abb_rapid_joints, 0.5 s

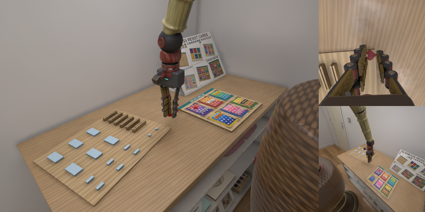R joints 9 26 49 81 2 23 73, 563 -79 76, 1 1 -100, -99 -12 -2, 19. Torso joints 410. Base. Camera 118 435 489, 61 -62 -49, -73 -68 -5
MoveAbsJ [8.9,26.4,49.0,80.9,1.7,22.7,72.5], vmax, fine, tool0;
g_MoveTo 19.1;
Set_torso [410.4];
Set_base [0.0,0.0,0.0];

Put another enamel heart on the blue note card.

MoveAbsJ [22.1,24.2,50.3,84.0,0.5,20.8,65.1], vmax, fine, tool0;
g_MoveTo 15.5;
